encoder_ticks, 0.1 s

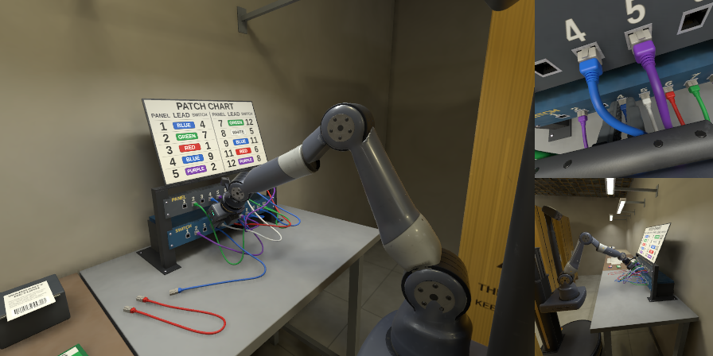R joints -10 36 79 -19 23 26, 691 84 945, 70 -1 -72, -1 -100 0, 10. Torso joints 404. Base. Camera -26 585 1298, 66 -71 -22, -74 -68 -3
1933,2455,2943,1828,2308,2339,10,404,0,0,2048

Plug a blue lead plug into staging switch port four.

1932,2457,2936,1825,2322,2345,20,404,0,0,2048
